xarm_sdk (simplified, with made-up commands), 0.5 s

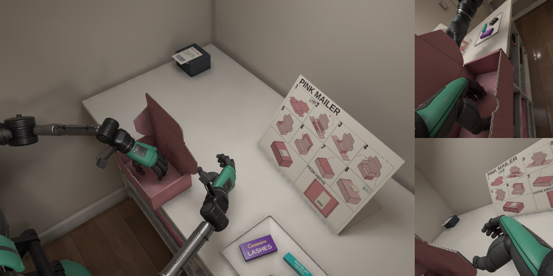R 697 -164 929, 9 92 -39, 100 -8 5, 57, tips 15 11 124, 21 83 125, 4 83 125, -13 83 122, -28 85 110. L 562 -5 818, 10 1 -100, -59 81 -5, 49, tips 13 -15 123, 21 -79 125, 4 -78 125, -12 -79 122, -28 -81 110. Base. Camera 288 -713 1820, 39 54 -75, 79 -61 -2
right.set_servo_cartesian([696.8, -163.7, 928.6, 173.2, -67.2, 91.5])
right.set_gripper_position(504)
right.move_thumb(14.6, 10.9, 124.3)
right.move_index(21.1, 83.1, 125.3)
right.move_middle(3.8, 82.7, 125.1)
right.move_ring(-12.8, 83.2, 121.6)
right.move_little(-27.9, 85.3, 109.6)
left.set_servo_cartesian([562.1, -5.1, 818.4, -177.1, 4.8, -143.6])
left.set_gripper_position(433)
left.move_thumb(13.1, -14.8, 123.5)
left.move_index(21.2, -79.0, 125.5)
left.move_middle(4.4, -78.4, 125.0)
left.move_ring(-12.4, -79.3, 121.6)
left.move_little(-27.9, -80.8, 109.6)
base.move(0.0, 0.0, 0.0)

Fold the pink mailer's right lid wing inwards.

right.set_servo_cartesian([701.0, -163.1, 926.5, 173.5, -67.1, 91.2])
right.set_gripper_position(506)
right.move_thumb(14.7, 10.6, 124.9)
right.move_index(21.1, 83.3, 125.7)
right.move_middle(3.8, 82.0, 125.1)
right.move_ring(-12.7, 82.5, 121.6)
left.set_servo_cartesian([562.5, -3.2, 801.8, -176.6, 4.4, -143.5])
left.set_gripper_position(429)
left.move_thumb(18.6, -15.2, 125.5)
left.move_middle(4.3, -78.3, 124.9)
left.move_ring(-12.4, -79.2, 121.6)
left.move_little(-28.0, -80.8, 109.6)
base.move(-0.1, 0.1, 0.0)
